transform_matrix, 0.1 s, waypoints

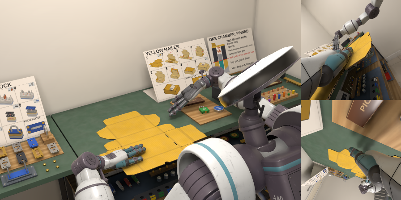R 927 -193 1032, 16 92 37, -9 38 -92, 34, tips 73 128 92, 37 175 123, 6 190 126. L 701 196 823, 25 -40 -88, -22 87 -45, 34, tips 73 -128 92, 38 -178 119, 6 -186 130. Base. Camera -561 690 1849, 80 -40 -45, -47 -88 -5
right matrix: 0.982 -0.093 0.164 0.927 -0.117 0.385 0.916 -0.193 -0.148 -0.918 0.367 1.032; gripper: 0.034; thumb: 0.073 0.128 0.092; index: 0.037 0.175 0.123; middle: 0.006 0.190 0.126
left matrix: -0.944 -0.218 0.248 0.701 -0.305 0.867 -0.395 0.196 -0.129 -0.449 -0.884 0.823; gripper: 0.034; thumb: 0.073 -0.128 0.092; index: 0.038 -0.178 0.119; middle: 0.006 -0.186 0.130
base: 0.000 0.000 0.000

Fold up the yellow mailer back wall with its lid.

right matrix: 0.961 -0.148 0.235 0.936 -0.156 0.413 0.897 -0.188 -0.230 -0.899 0.373 1.024; gripper: 0.033; thumb: 0.072 0.128 0.092; index: 0.037 0.179 0.118; middle: 0.005 0.189 0.126
left matrix: -0.944 -0.218 0.248 0.701 -0.304 0.867 -0.396 0.196 -0.129 -0.449 -0.884 0.823; gripper: 0.032; middle: 0.006 -0.185 0.131
base: 0.001 0.000 -0.001
